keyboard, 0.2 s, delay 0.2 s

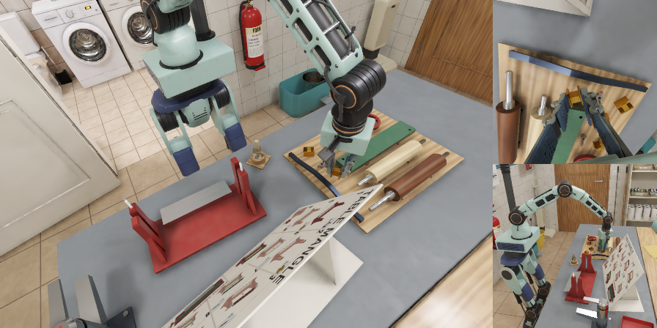R 189 518 413, 9 98 15, -89 1 46, 24. Base. Camera 1407, -8 75 66, 99 11 0

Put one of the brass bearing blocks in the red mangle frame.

> a27 r36 s9 q3 x24
